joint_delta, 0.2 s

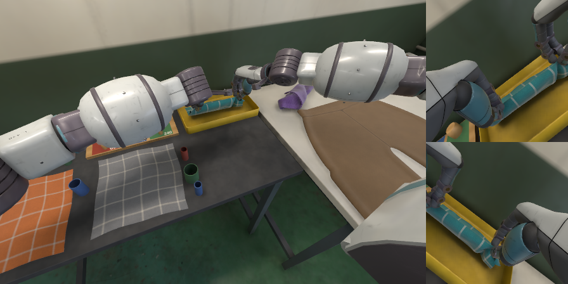R joints 82 84 -63 113 43 -38 51, 724 -479 78, 26 1 -97, 97 0 26, 0, tips 23 53 152, 29 72 153, 6 61 152. L joints 107 5 -89 92 27 -71 75, 758 -302 76, 23 -10 -97, -91 34 -25, 0, tips 20 -46 153, 29 -57 153, 6 -60 153. Torso joints 383. Head -32 49. Camera 219 -41 530, 56 -35 -75, -52 -85 0

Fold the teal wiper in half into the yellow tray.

R500501497503529482479500t502526488i499484494m501494497 L495499502503520489493501t505472488i500517492m501507496
